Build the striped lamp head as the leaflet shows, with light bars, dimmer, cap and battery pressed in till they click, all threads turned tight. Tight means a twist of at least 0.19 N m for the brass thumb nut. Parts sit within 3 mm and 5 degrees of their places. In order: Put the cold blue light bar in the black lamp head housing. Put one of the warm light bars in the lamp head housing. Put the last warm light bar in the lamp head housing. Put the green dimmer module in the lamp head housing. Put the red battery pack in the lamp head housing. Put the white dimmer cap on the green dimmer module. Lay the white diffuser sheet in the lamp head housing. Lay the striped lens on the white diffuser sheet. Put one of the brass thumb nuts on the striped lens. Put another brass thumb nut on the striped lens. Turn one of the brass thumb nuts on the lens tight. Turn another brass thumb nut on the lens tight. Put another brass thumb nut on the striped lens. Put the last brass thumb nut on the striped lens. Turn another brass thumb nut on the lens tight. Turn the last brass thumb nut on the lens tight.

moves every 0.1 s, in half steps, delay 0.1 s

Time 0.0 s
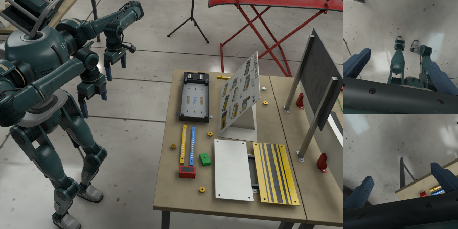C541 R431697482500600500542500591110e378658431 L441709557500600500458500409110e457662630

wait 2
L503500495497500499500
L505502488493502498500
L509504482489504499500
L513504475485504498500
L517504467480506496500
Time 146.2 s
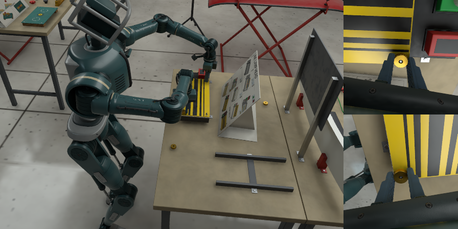C541 R521759551500600501600500493025e504694477 L557759622500600500538500592025e489687651

R501500497498618501500 L499500498499618498500
R501500497498620501500 L499500498501620497500
R501500497498620501500 L499500498501620497500e502496499
R501500497498618501500 L499500498501620497500
R501502497498618501500 L499500498499618498500
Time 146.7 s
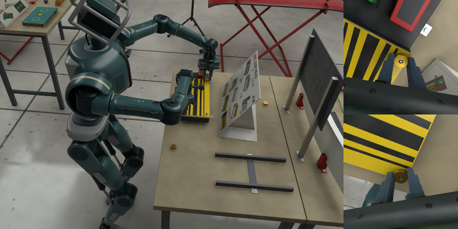C541 R521759550500600500539500408025e504696477 L556759622499600500600500508025e489688651

R501500497498620501500 L500500500500618500500
R501500497498620501500 L500500500502618499500
R499502498498618501500 L500500500501620497500
R499502498498618501500 L500500500499618498500e497496503
R499502498498620501500 L500500500500618500500
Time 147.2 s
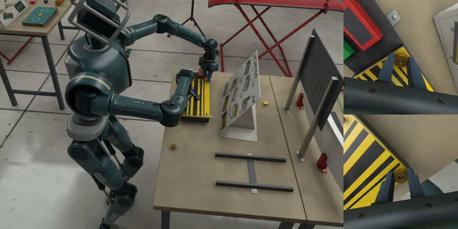C541 R521759550500600500436500423025e503698477 L556759622500600501552501415025e489688651

R499502498498612501500 L500500500500612500500
R501502497498570501500 L500500500500572500500
R501502497500516500510 L500500500500518500510
R501502497500456500507 L500500500500454500507
R502500499500408500500 L500500500500406500500
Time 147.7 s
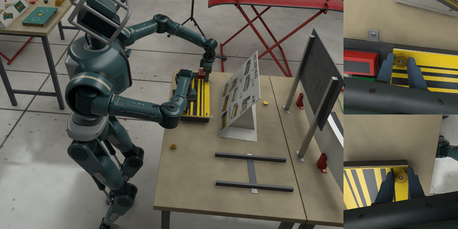C541 R521759550501600500401501486025e503700477 L556759622500600500481500402031e489688652

R502500499500384500500 L500500500500386500500e502494499
R502500499500378500500 L499500498500382500500
R500500500500378500500 L501500497498382501500
R499500503502380499500 L502500499498382501500
R501500502502382499500 L502500499499382503500
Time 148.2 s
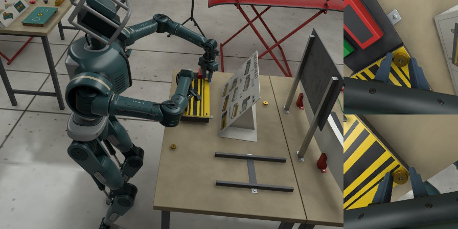C541 R521759550500600500457500410032e503697477 L556759622500600501572500430032e489688651

R500500500502382499500 L500500500499382503500
R500500500502380499500 L500500500500380500500e502496499
R499500503499382498500 L500500500500382500500
R499500503499382498500 L502500499498382501500
R501500502502382499500 L503500501498382501500
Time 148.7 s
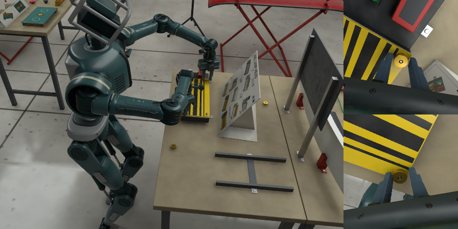C541 R521759550500600500561500421032e504695477 L557759622500600500594500533032e489688651

R500500500503382501500 L503500501500382500500
R499500498500382500500 L500500500501382502500e500492500
R498500501500382500500 L500500500499382503500
R498500501502382499500 L501500502498382501500
R500498500502382499500 L501500502500382500500
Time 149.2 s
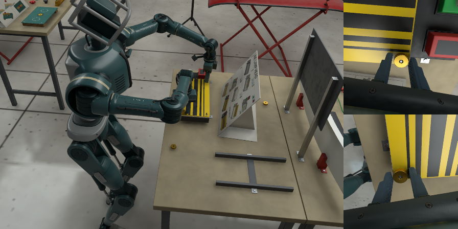C541 R521759550500600500598500518032e504694477 L557759622499600500514500599032e490687651

R500500500500382500500 L498500501500382500500
R500500500500382500500 L498500501498382501500
R497500499502382499500 L499500503499382503500
R497500499502382499500 L500500500499382503500
R500500500500382500500 L499500498501382502500e498492501
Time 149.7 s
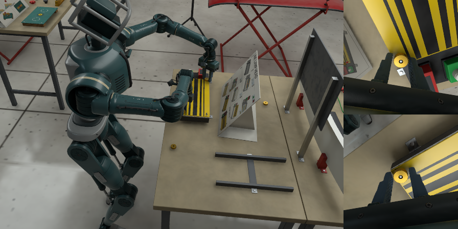C541 R520759550500600500528500596032e504692477 L557759623500600499418501557032e489688652

R502500499500380500500 L498500501500380500500
R502500499502382499500 L498500501498382501500
R500500500502382499500 L498500501498382501500
R500500500499390498500 L500500500499390503500
R500500500499430498500 L500500500501430502500
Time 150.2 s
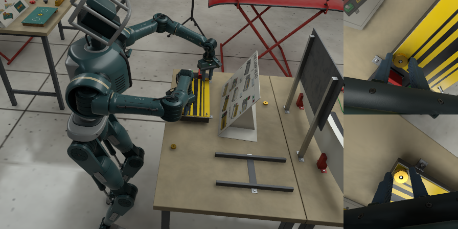C541 R521759550500600500427500569032e504692477 L556759622501600500412501453032e489687652

R500500500500474500500 L500500500500474500500
hold
L500500500
R500500500500510500468 L500500500500508500468
R500500500500550500500 L500500500500548500500
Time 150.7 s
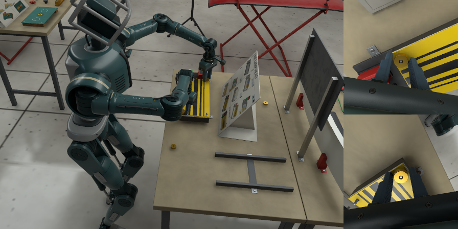C541 R521759550500600500410500543032e504691478 L556759622501600500431500428032e489687652

R500500500500592500500 L500500500500590500500e500494500
R500500500498612501500 L502500499502610499500
R500500500498618501500 L502500499502614499500
R500500500500618500500 L502500499501614497500
R500500500500618500500 L502500499499614498500
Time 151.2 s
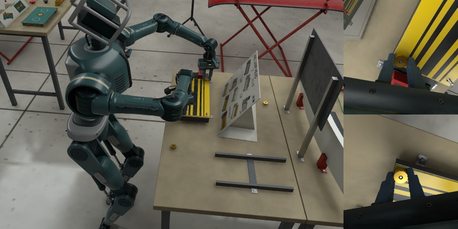C541 R520759550500600500467500594025e504692478 L556759622500600500400500496024e489687651

R502500499498618501500 L502500499499614498500
R502500499498618501500 L502500499499614498500e498496501
R502500499498618501500 L502500499499614498500
R502500499498618501500 L502500499499612496500
R502500499499618503500 L501500497499614496500
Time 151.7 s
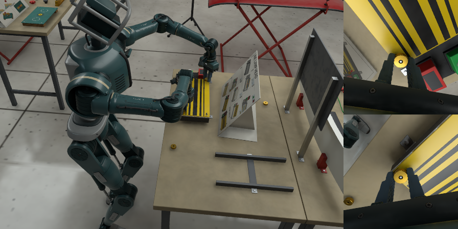C541 R520759550500600500568500573025e504693477 L557759622499600500447499585024e490687651

R502500499499618503500 L501500497499614498500
R502500499499618503500 L501500497499614498500
R502500499499618503500 L501500497499614498500e500496500
R501500497499618503500 L501500497499614498500
R501500497499618503500 L499500498499614498500
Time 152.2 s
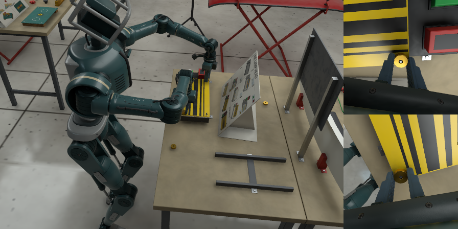C541 R521759550500600501596500473025e504694477 L557759622499600500547500588024e489688651

R501500497499618503500 L499500498499614498500
R501500497499618503500 L499500498501614497500
R501500497500618500500 L499500498501616497500
R501500497500618500500 L499500498499618498500e497492503
R501500497498618501500 L500500500499616498500
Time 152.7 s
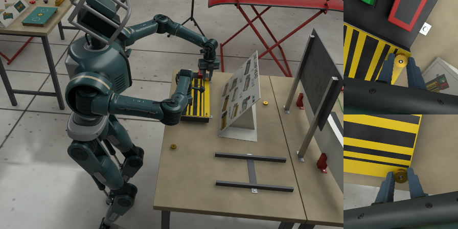C541 R521759550501600500520500402025e504696477 L556759622499600501600500503025e489688651

R501500497499614503500 L499500503502612499500
R501500497500586500500 L501500502502584499500
R499500498500552500500 L500500500500552500500
R497500499500524500500 L500500500500526500500
hold
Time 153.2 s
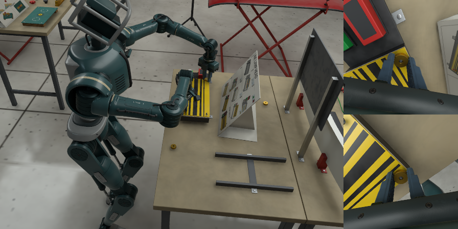C541 R521759550501600500441501419024e503698476 L556759622500600501570501429025e489688651

hold
L500500500500530500500
L500500500499554498500
L500500500499542498500
hold
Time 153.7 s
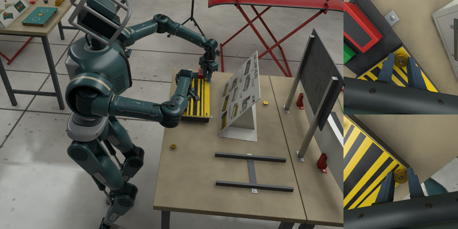C541 R521759550501600500438501421024e503698476 L556759622500600500553500415025e489688652

hold
hold
R499500498498502501512 L499500498500502500512
hold
R500500500 L500500500
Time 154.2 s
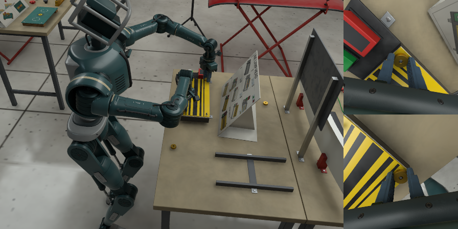C541 R521759550501600500438500422027e503698477 L556759622500600500547500412030e489688652

L501500502500502500500
R501488502 L501488502
R500466500 L500468500
R498450501 L505450482500496500500
R500448500 L512446452500490500500
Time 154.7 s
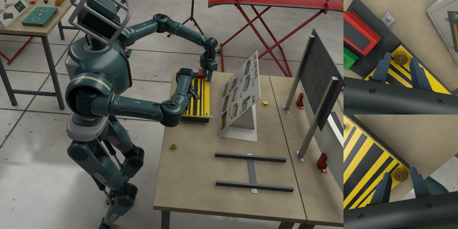C541 R521756550501600500438500422036e504697477 L556756622500600500546500411037e488687652

R500460500 L523458421500486500500
R500482500 L528478403501482502500
L527492407499482503500e549488443
L523498426498486501500e537490453
L513500456499490498500e521498473
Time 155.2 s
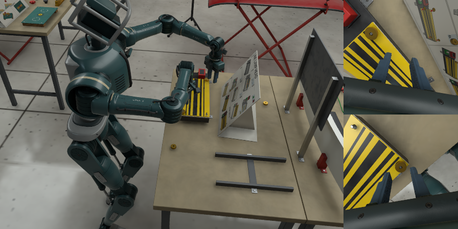C541 R521748550501600499438500422036e504692477 L562747602499600500557501418037e498683641

L505502482500496500500
R500500500
L500500500
hold
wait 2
B498501497
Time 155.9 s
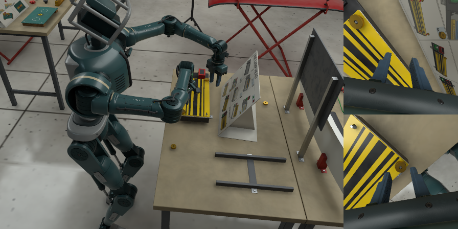C541 R521748550501600499438500422036e504692476 L564747596500600500561500420037e501683637

B495503492
B491504487
B487506482
B484508476
B480511470
